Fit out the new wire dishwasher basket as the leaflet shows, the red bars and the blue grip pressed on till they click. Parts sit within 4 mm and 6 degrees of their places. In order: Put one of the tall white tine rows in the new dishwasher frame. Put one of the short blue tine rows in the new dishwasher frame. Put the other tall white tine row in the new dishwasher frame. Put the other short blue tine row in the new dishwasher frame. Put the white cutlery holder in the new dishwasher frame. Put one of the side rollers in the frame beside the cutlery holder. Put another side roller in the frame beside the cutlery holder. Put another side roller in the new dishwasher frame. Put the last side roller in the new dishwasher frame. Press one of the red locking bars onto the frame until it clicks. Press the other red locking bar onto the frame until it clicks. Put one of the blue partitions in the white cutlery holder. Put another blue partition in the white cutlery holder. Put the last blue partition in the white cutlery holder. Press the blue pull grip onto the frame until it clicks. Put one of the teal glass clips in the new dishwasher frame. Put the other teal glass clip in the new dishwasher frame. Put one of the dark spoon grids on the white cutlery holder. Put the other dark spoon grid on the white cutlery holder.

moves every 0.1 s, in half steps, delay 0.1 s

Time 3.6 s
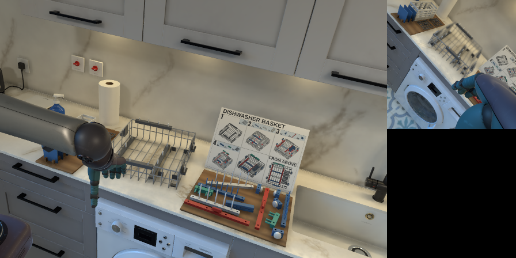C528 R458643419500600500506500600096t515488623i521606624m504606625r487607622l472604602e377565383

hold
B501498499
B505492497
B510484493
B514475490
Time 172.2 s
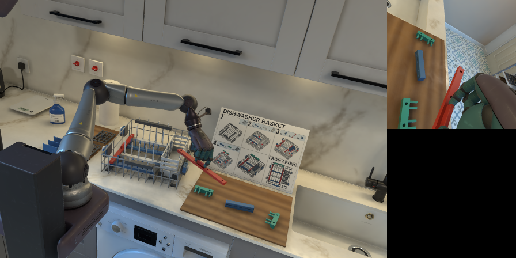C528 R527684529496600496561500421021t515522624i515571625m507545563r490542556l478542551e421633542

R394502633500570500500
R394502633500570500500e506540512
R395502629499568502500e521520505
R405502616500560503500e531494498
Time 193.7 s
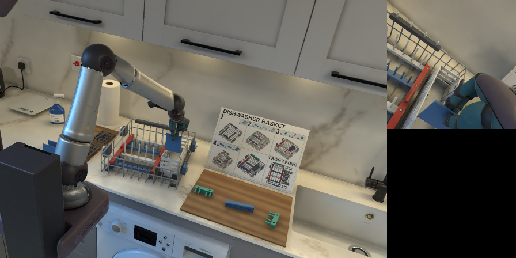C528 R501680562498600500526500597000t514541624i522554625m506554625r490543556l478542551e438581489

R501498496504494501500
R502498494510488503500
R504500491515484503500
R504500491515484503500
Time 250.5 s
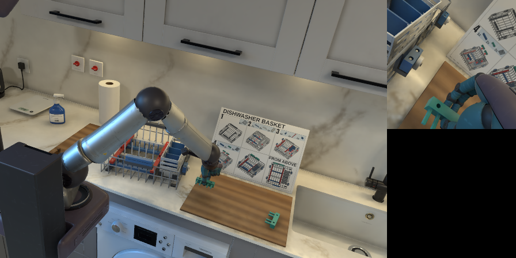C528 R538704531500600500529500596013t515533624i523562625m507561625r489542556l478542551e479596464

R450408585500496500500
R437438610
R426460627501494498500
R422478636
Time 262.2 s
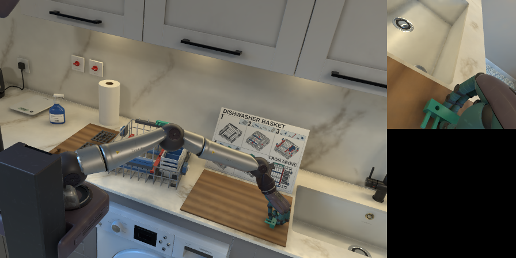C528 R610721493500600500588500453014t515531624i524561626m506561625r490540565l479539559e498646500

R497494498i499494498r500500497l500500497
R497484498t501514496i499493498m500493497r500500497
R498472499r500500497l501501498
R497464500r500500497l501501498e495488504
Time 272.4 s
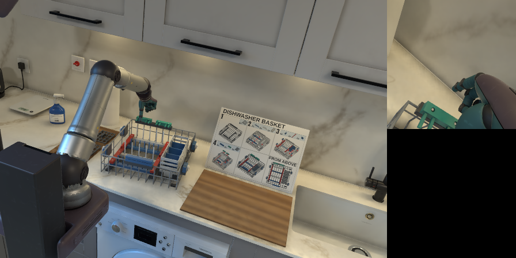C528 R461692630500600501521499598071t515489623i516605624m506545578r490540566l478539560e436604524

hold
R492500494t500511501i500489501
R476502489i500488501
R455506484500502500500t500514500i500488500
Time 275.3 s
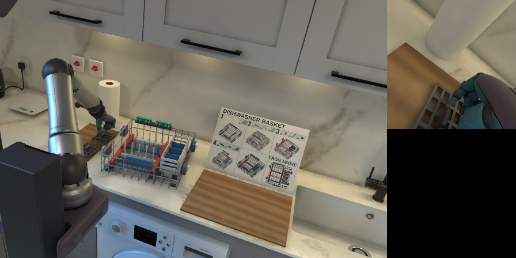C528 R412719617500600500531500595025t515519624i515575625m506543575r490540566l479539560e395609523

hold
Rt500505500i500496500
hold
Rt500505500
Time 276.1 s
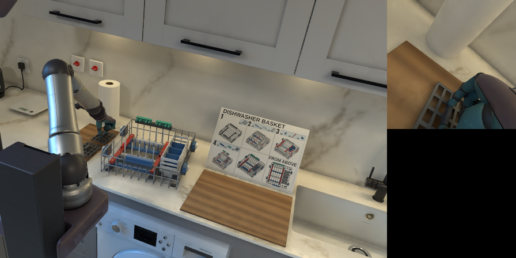C528 R412719616500600500531500595019t515522624i515569625m506543575r490540566l479539560e395609524

Ri500496500
Ri500495500
Ri500495500
Rt500504499i500498499
Rt501510498i501494498m500500498r500500498l500500498
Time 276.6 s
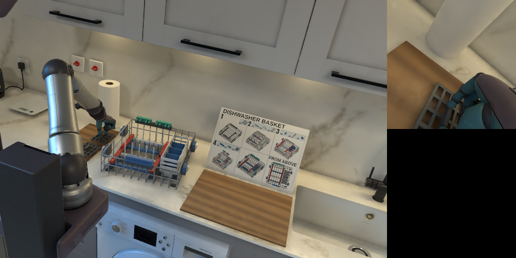C528 R412719617500600500531500595019t515521624i515566626m506543575r490540566l479539560e395609524

Rt501515497i502489496m500500497r500500497l501500497
Rt501515497i502487496m500500497r500500497
R501496498m500500497r500500497l501501497
R501486498i501488497m500500497r500500497
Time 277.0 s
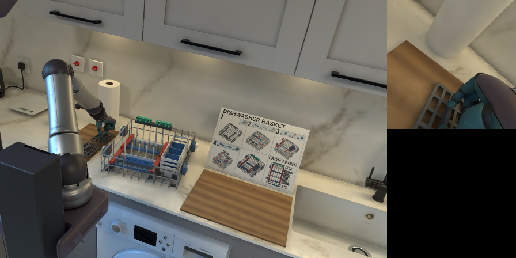C528 R412719616500600500531500595016t515523624i516565625m506544572r490540563l479539557e395609524

R501474498m500500497r500500497l500500498
R501464498m500500497r500500497l500500498
R501462496
R500472497i502487496m500500497r500501497l500501498
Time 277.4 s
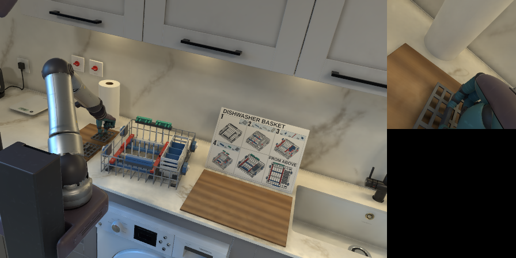C528 R412716616499600500531500595016t515524624i515566625m507544568r490540560l479540554e396606522

R501482498
Rm500500497l500501498
Rr499501499
hold
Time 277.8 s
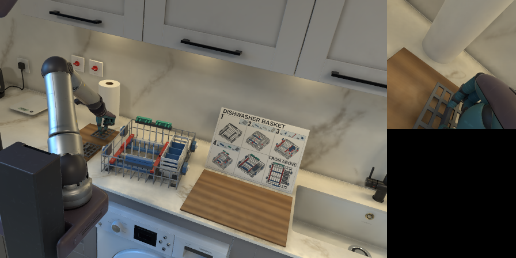C528 R412713617500600500531500595016t515524624i515565625m507544564r490541557l479541552e396606521

Rm500501499r500501499l500501499
R501486496
R502462497
R512432494r499502499
R530402490
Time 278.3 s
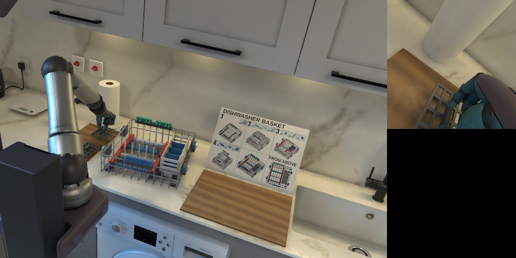C528 R413710616500600500531500595016t515523624i515565625m507545563r490542556l478542551e396603519

R560398479500498497500
R594410470500496497500
R623436461500496497500
R644462457500496497500
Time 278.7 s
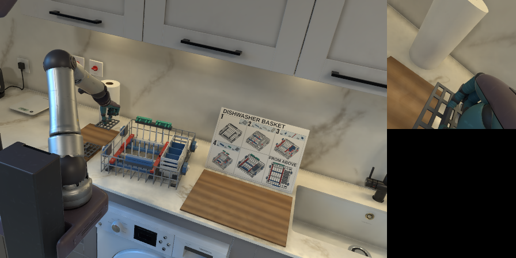C528 R425694613501600500529500596016t515524624i515565625m507545563r489543556l478542551e406594512

R653478454500496497500
R657486452500494497500
R658486450500494497500
R658486450500494497500
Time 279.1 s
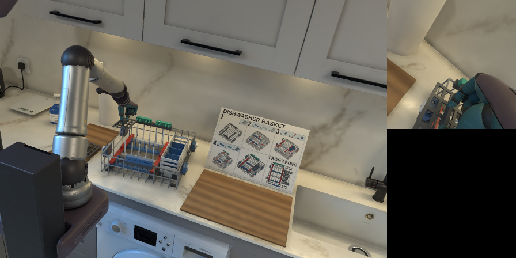C528 R450691606502600500527500596016t515524624i515565625m507545563r489543556l478542551e424589508

R660488449500496497500e603494472
R660488449500496497500
R660488451500496497500
R660488451500494497500
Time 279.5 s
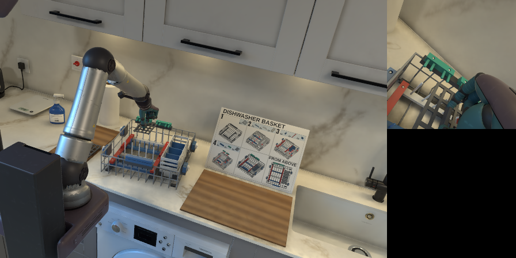C528 R473689599504600499524500597016t515524624i515565625m507545563r489543556l478542551e441589503

R658490450500494497500
R656490451500494497500
R634502457500496497500
R598520468
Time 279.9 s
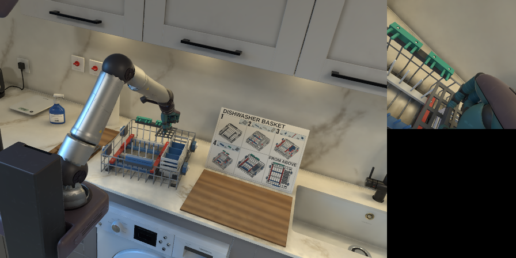C528 R501688591506600499521500598016t515524624i515565625m507545563r489543556l478542551e456591498

R557530480
R524524491
hold
hold
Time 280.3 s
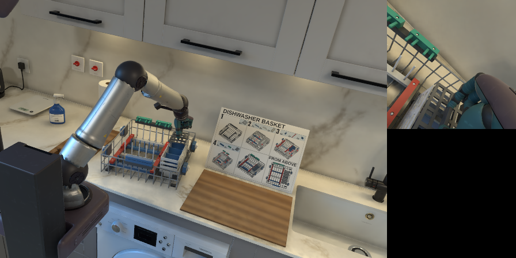C528 R508692588506600499521500598016t515524624i515565625m507545563r489543556l478542551e462594498

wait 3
R498500499
hold
hold
R497502498501498498500
R498506496
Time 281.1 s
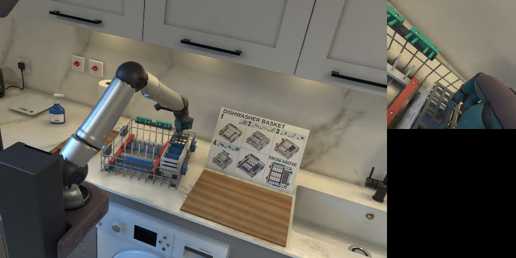C528 R508692588506600499521500598016t515524624i515565625m507545563r489543556l478542551e462594498

R498510496
R498512499
R494510498
R493506500499500502500
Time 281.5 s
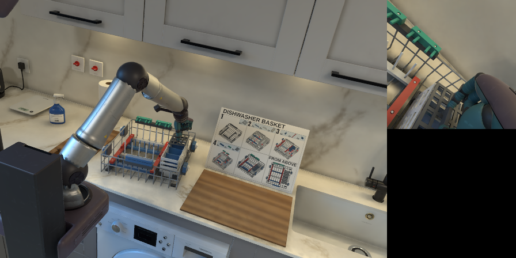C528 R508694588507600499520499598016t515524624i515565625m507545563r489543556l478542551e463595498

R493504500500500507500
R500504500502500514500
R503506500504500515500
R508504499503500512500
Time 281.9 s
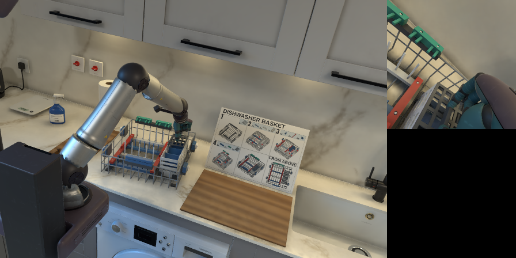C528 R507695589502600499520500598016t515524624i515565625m507545563r489543556l478542551e465596498

R503504500502500507500
hold
hold
hold
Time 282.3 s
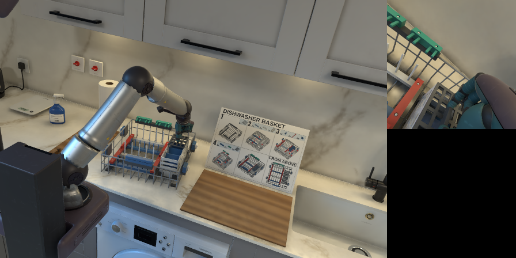C528 R508696589498600501520500598016t515523624i515565625m507545563r489543556l478542551e467597497

hold
Rt500507499i501494499
Rt501500500i500499500
Rt500498500i500502500
Rt500496500i500504500
Rt500495500i500508500m500499503r500499502l500499501
Rt500495500i500509500m500500506r501496504l501497503
Rt500496500i500508500m500499507r500499505l500499504
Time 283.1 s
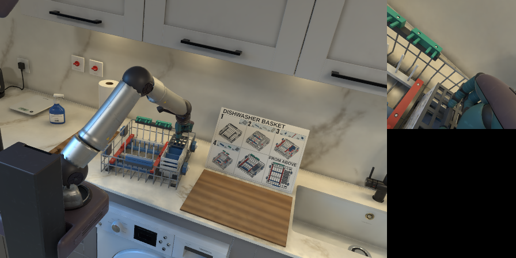C528 R508696589498600501520500598024t515519624i515571625m507544565r490542557l478541551e467597497

Rt500497500i500505500m500500506r500499503l500499503
R492488497i500501500m500500505r500501505l501499505
R481470496t500504500i500498500r500499505l501499505
R446462495502502501500t500511499i500492499m499500500r500500503l501500502
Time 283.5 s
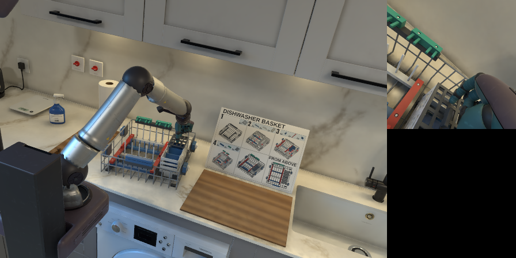C528 R507695589498600501520500598029t515516624i515577625m507544573r490541564l479539558e466596497

R403470493t501516498i501487498m500500497r500500497l501501498
R363484491500504503500t500501500i500498500m500500501r500500501l500500501
R338494490499504504500t500493501i500505501
R331498490499506504500i499507501r500500502l500500502
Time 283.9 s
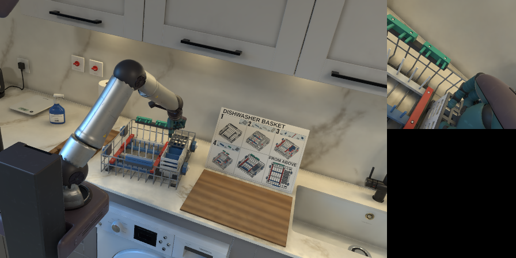C528 R489691588497600501522499598019t515523624i516571625m506544573r490540565l479539559e455589495

R329498489r500500501
R329498489502504504500
R329498489502504504500
R329500489501506506500
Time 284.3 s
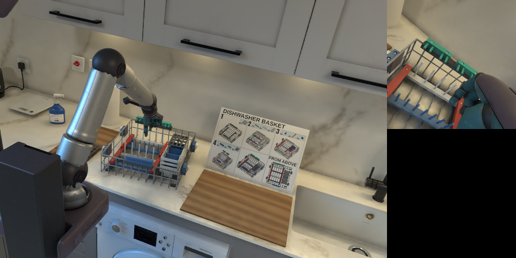C528 R464691587495600502524499597025t515519624i515574625m506544574r490540566l479539559e439583493

R329500489
R329498489499506504500
R329498489502504504500e392492485
R331504487502504504500e396498486
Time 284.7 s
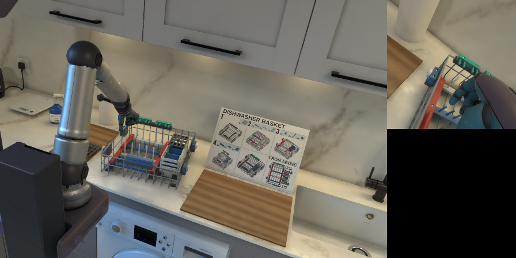C528 R437691586493600502527500596025t515519624i515574625m506544574r490540566l479539559e420581492

R335514488502504504500
R351540490499504504500
R376574493500504503500
R410598494
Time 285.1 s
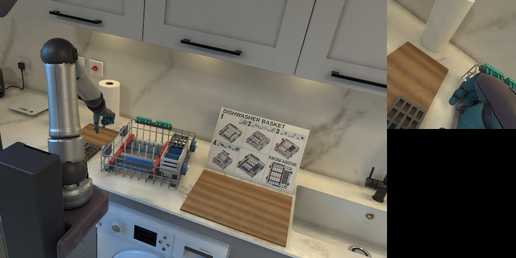C528 R411695584491600503530500596025t515519624i515574625m506544574r490540566l479539559e402584493

R449600495502502501500
R479580495
R494548495
hold
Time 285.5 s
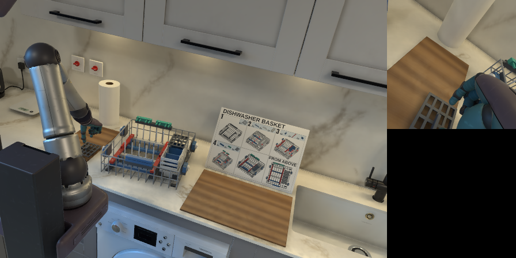C528 R402710584491600503531500595025t515519624i515574625m506544574r490540566l479539559e392591500

hold
hold
hold
hold
hold
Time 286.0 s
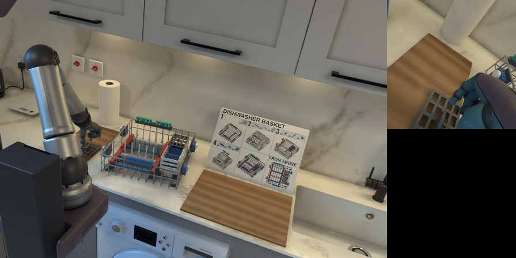C528 R401712584491599503531500595025t515519624i515574625m506544574r490540566l479539559e392591501

R502498497
R505498496
hold
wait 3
R500516497
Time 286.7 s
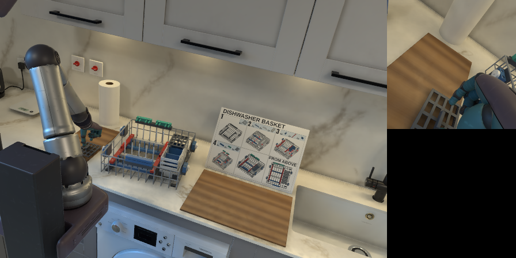C528 R402712584491600503531500595025t515519624i515574625m506544574r490540566l479539559e392591501

R500532497499500502500
R500542497
R501538498
R502526497
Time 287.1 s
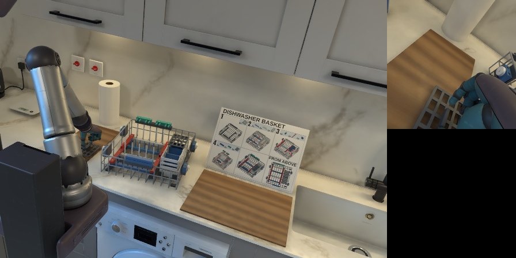C528 R402717584490599503531501595025t515519624i515574625m506544574r490540566l479539559e391594505

hold
hold
Rt500506500i500496500
hold
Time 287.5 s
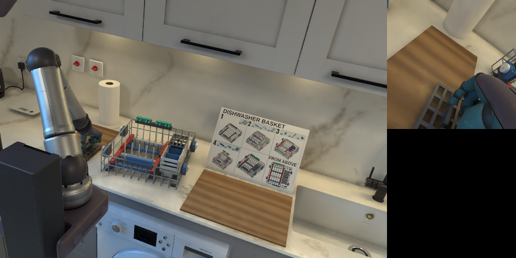C528 R402719584490599503531500595023t515520624i515574625m506544574r490540566l479539559e391595506

Ri500496500
Rt500504500i500496500
R501498498t500504500
Rt500499500i500501500
Rt500504499i500496499m500500499
Rt500510498i501490498m500500497r500500497l500500498
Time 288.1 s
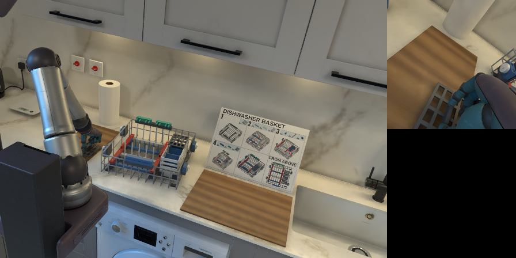C528 R402719584490599503531500595017t515525624i515570625m506544574r490540566l479539559e391595506

R502496497t501514496i502486497l501500497
R502486497i502488497m500500497r500500497
R502474497t501514497i501487497m500500497r500500497l501501498
R501464498m500500497l500500498
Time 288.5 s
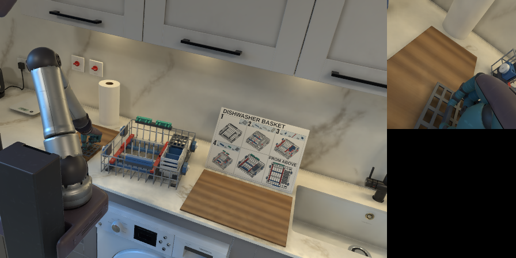C528 R402718584490599503531500595014t515527624i515569625m507544570r490540562l479540556e392594505

R500462497m500500497r500500497l500500498
R501472498i502486497m500500497l500500498
Rm500500497r500501497l500501498
hold
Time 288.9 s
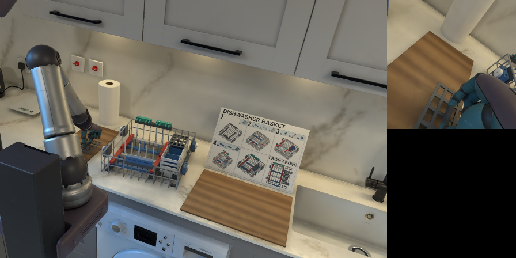C528 R402713584490599503531500595014t515527624i515569625m507544566r490541558l479540553e393591502

R501496498m500500497r500501498l500501498
hold
hold
R502474497m500501499r499501499l500501499
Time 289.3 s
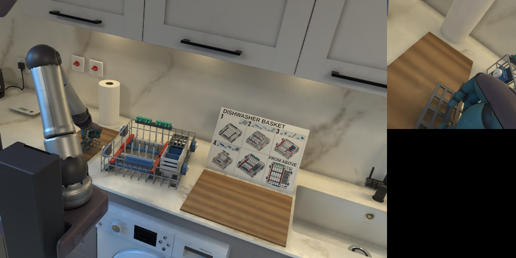C528 R402713584490599503531500595014t515527624i515569625m507544563r490541557l478541552e393591502

R508446496
R523412492
R547396487501498498500
R583404479
